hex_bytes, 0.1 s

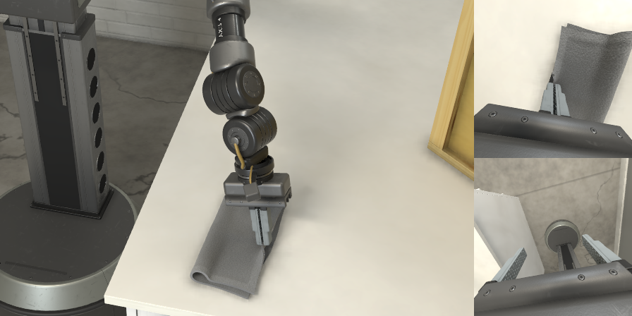R -521 794 1256, 0 100 0, -98 0 20, 110. L 90 1037 1008, 17 94 -29, -93 25 26, 2. Camera 1986, 3 64 76, 100 -4 0

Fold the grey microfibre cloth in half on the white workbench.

8008008008008008000008047F07FC800800800D05
